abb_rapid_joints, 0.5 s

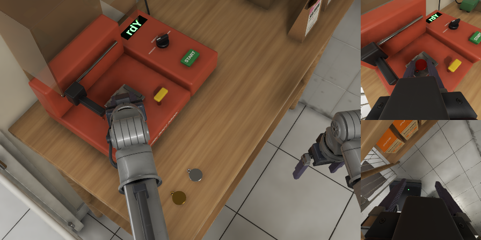R joints 2 95 95 0 -90 -2, 640 -194 894, 0 0 -100, 0 -100 0, 80. L joints 4 117 131 -1 -41 1, 875 236 976, 75 7 -66, 9 -100 0, 32. Torso joints 643. Camera 372 171 1779, 46 -7 -88, -17 -99 -1
T_ROB_R: MoveAbsJ [2.3,95.0,95.0,0.0,-90.0,-2.3], vmax, fine, tool0;
T_ROB_R: g_MoveTo 80.0;
T_ROB_L: MoveAbsJ [4.4,116.9,130.6,-1.1,-41.0,1.4], vmax, fine, tool0;
T_ROB_L: g_MoveTo 32.0;
Set_torso [643.4];

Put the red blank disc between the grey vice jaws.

T_ROB_L: MoveAbsJ [4.3,121.1,134.8,-1.4,-44.0,2.2], vmax, fine, tool0;
T_ROB_L: g_MoveTo 20.0;
